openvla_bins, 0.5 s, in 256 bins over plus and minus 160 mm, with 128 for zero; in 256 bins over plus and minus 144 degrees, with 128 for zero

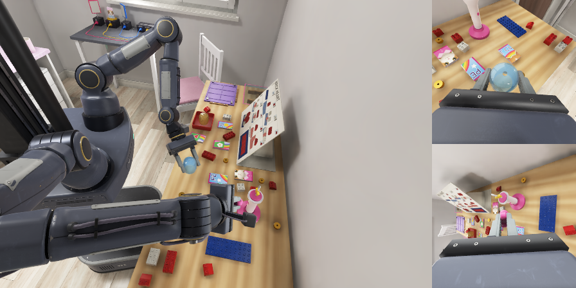R 56 166 589, 45 14 88, -7 99 -12, 11. L -103 92 849, 38 92 5, -82 36 -45, 57. Base. Camera 794, 8 -69 -72

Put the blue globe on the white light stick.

128 128 128 128 128 128 0 191 106 60 128 126 126 118 128 128 128
